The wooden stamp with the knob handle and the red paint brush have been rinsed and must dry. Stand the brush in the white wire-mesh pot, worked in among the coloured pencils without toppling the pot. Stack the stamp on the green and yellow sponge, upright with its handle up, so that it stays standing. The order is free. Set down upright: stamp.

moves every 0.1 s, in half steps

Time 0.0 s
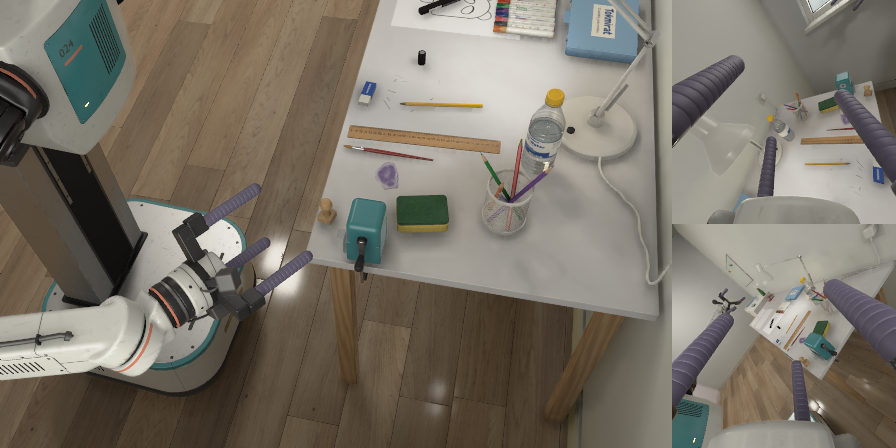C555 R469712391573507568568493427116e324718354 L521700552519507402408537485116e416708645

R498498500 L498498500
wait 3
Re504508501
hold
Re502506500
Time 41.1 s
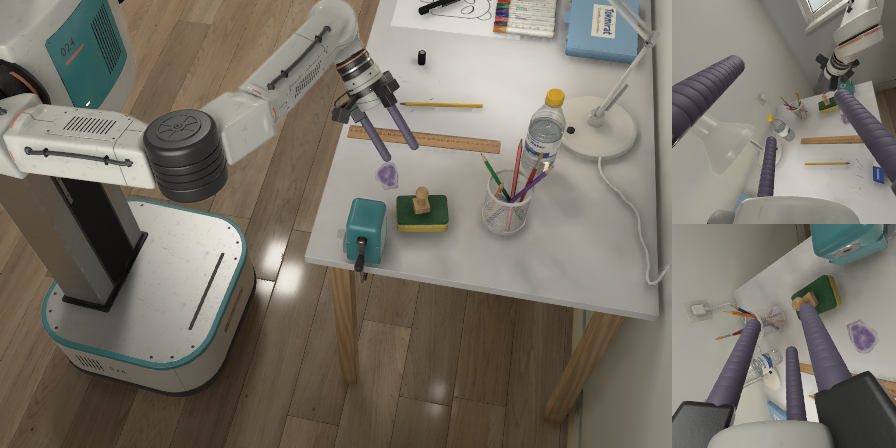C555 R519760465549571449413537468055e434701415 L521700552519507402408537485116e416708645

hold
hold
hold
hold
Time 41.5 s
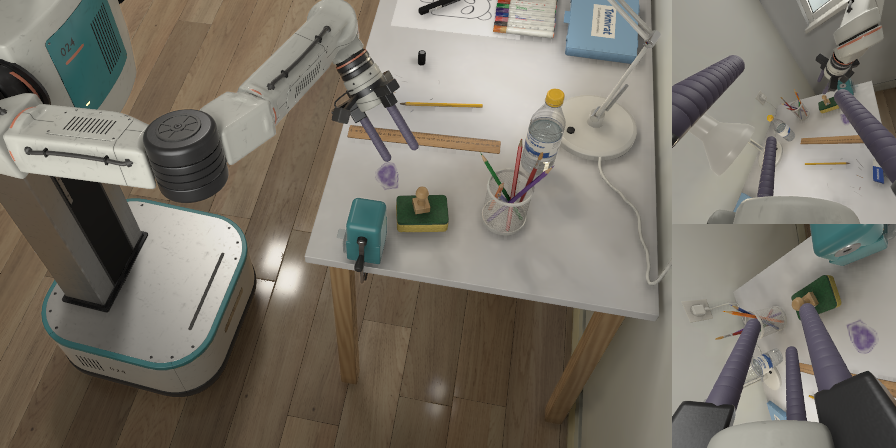C555 R519760465549571449413537468055e434701415 L521700552519507402408537485116e416708645

done
